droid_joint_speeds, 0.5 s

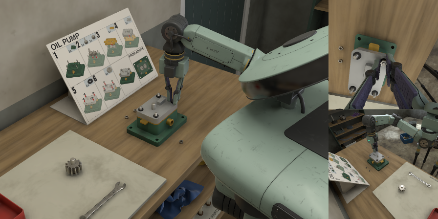R joints 74 108 -71 97 -69 106 91, 666 -184 109, 0 0 -100, -89 -46 0, 12. Torso joints 582. Base. Camera -154 598 848, 61 -55 -57, -67 -75 1

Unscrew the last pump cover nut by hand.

[-0.01, 0.00, 0.00, -0.01, 0.00, 0.01, -2.09, 1.00, -0.002, 0.000, 0.000, 0.000]
